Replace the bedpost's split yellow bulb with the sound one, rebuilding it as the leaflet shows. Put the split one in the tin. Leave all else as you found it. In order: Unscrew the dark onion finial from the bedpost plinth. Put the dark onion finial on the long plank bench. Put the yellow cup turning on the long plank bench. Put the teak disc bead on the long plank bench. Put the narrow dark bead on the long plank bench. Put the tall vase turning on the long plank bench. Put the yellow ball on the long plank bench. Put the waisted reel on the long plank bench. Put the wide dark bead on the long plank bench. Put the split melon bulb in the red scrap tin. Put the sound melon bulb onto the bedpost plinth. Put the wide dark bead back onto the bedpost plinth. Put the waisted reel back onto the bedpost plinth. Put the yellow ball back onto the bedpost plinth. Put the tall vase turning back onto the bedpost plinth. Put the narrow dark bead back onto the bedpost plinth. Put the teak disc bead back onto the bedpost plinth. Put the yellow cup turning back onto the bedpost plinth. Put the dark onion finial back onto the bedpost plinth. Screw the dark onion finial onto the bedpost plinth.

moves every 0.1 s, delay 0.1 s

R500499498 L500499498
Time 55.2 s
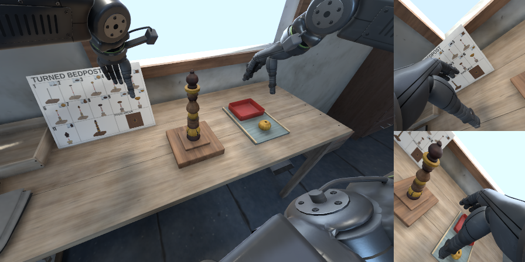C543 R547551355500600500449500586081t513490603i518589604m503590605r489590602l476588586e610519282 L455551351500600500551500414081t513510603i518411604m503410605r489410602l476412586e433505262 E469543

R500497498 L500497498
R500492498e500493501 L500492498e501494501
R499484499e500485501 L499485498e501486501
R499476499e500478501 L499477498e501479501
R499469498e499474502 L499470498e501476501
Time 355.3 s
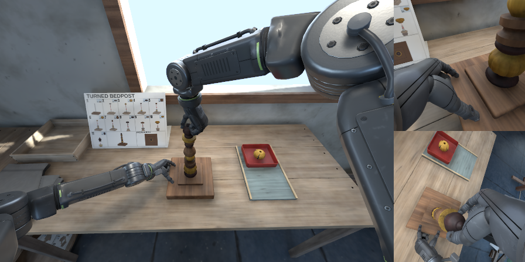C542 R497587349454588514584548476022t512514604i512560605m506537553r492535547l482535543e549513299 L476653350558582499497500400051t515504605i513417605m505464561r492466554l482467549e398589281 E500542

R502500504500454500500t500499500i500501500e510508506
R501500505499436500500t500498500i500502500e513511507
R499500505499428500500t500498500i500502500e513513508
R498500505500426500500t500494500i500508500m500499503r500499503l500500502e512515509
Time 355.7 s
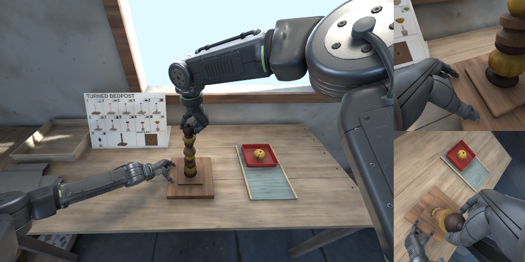C542 R497587349453588489585548520025t512512605i512562605m506537553r492535547l482535543e552516301 L476653350558582499497500400051t515504605i513417605m505464561r492466554l482467549e398589281 E500542

R497500504500425500500t500496500m500499506l500499503e511516509
R496500503500425500500t500499500m500499506r500499506l500499505e509517509
R495499502500425500500m500500505e507519509
R495499501500425500500m500501504e505520509
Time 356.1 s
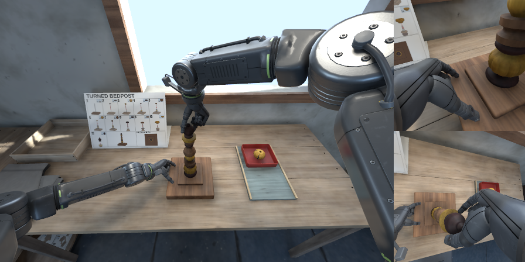C542 R497587350478587457541548577032t512508605i512569605m506536559r492534552l482534547e555521304 L476653350558582499497500400051t515504605i513417605m505464561r492466554l482467549e398589281 E500542

R495500499500425500500r500500502l500500501e503521509
R495500498500425500500r500500502l500500501e501520508
R495500497500425501500e499520508
R496500496500425501500e495514505
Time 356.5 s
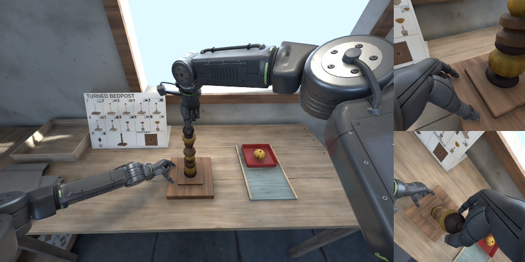C542 R496587350518587455469549582032t512509605i512570605m506537562r492534555l481534549e556527307 L476653350558582499497500400051t515504605i513417605m505464561r492466554l482467549e398589280 E500542

R497500494500425500500l501499501e493511504
R498500493500425500500e491504501
R499499493500425500500e491501500
R500499493500424500500e490498499
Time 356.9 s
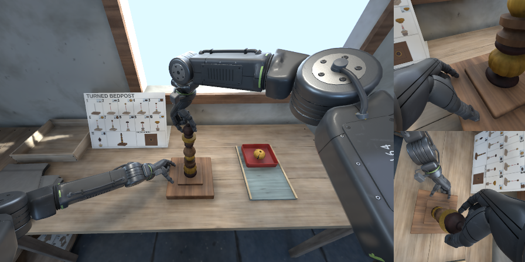C542 R495587349548587489415549521032t512509605i512570605m506537562r492534555l482533550e554529307 L476653350558582499497500400051t515504605i513417605m505464561r492466554l482467549e398589280 E500542

R501499493500424500500e491496498
R503500493499424500500e492495498
R505500494499425500500e494493497
R506500495499425500500e495491496
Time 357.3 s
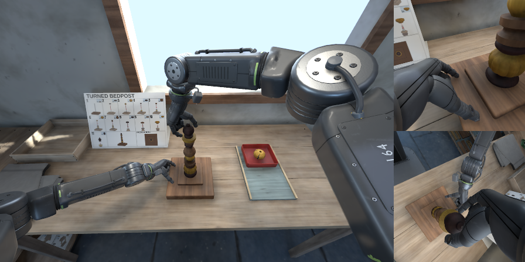C542 R496587349540587528429549449032t512509605i512570605m506537562r492534555l482533550e552527306 L476653350558582499497500400051t515504605i513417605m505464561r492466554l482467549e398589281 E500542

R506499495500425500500e498493497
R506499496500425500500e499492496
R507499498500425500500e499489495
R508500499500425499500e498486494
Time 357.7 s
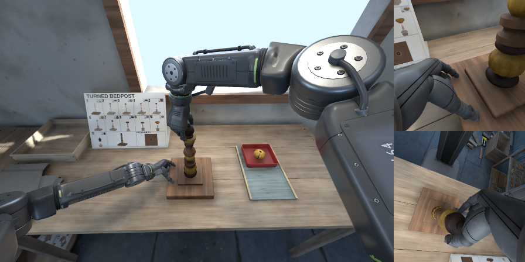C542 R496587348510587548483549415032t512509605i512570605m506537562r492534555l482533550e552523305 L476653350558582499497500400051t515504605i513417605m505464561r492466554l482467549e398589281 E500542

R507500500500429499500e499487494
R505500500499448499500e499492496
hold
hold
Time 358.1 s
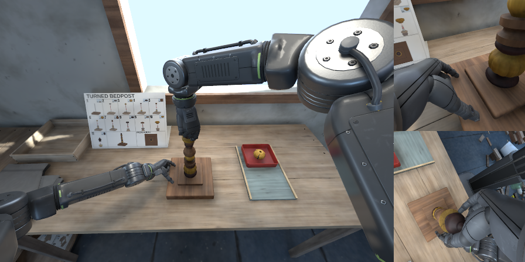C542 R497587348476587542544549425032t512509605i512570605m506537562r492534555l482533550e552520303 L476653350558582499497500400051t515504605i513417605m505464561r492466554l482467549e398589281 E500542

R501499499500497500500
hold
hold
Rt500506500i500494500
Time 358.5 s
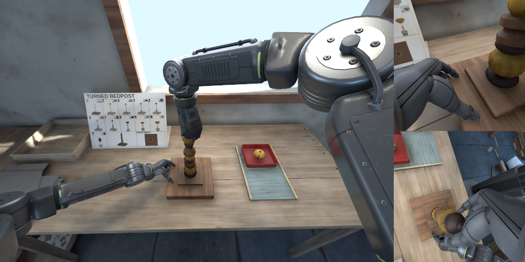C542 R497587348474588541548548427032t512509605i512570605m506537562r492534555l482533550e552520303 L476653350558582499497500400051t515504605i513418605m505464561r492466554l482467549e398589281 E500542

R501499499t500511500i500489500
Rt500512500i500488500
R501500499500504501500t500500499i500496500
R499501498500524501500t500505499i501497499m500500499r500500499
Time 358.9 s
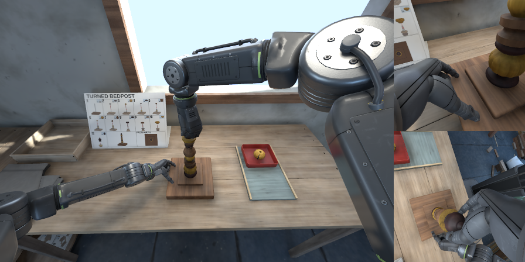C542 R497587348475587542546549425023t512514605i512561606m506537562r492534555l482533550e552520303 L476653350558582499497500400051t515504605i513418606m505464561r492466554l482467549e398589281 E500542

R497501497500546500500t501512498i502491498m500500497r500500498l500500498e490498497
R495500497500564500500t502517497i502487497r500500497l501500498
R494499498500572500500m500500497l501500498
R494500500500574501500t503519496i501484496m500500497r500500498l501500498e495507503
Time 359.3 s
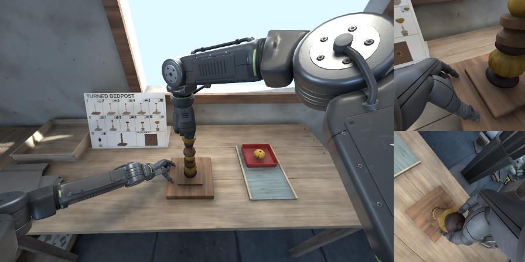C542 R496587348502587549497549413021t512515604i513560605m506537559r492534553l483533548e548519303 L476653350558582499497500400051t515504605i513418606m505464561r492466554l482467549e398589281 E500542

R495500501500575501500r500500498l500500498e500511505
R496500502500575501500t502518496m500500497r500500498l500500498e501509505
R496499504500575501500r500500498l500500498e502509505
R497500505500575501500e504508505
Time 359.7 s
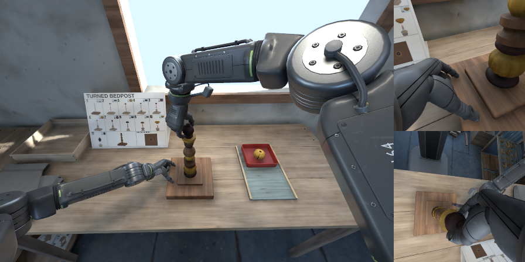C542 R496587348538587530432549445021t512516604i512560605m506537556r492533551l482533545e548521304 L476653350558582499497500400051t514504605i513418606m505464561r492466554l482467549e398589281 E500542

R498500505500575501500m500500498r500500498l500501498e505507504
R500500506500576501500e505503502
R501500506500576500500e506501500
R502500506501575500500e507500500
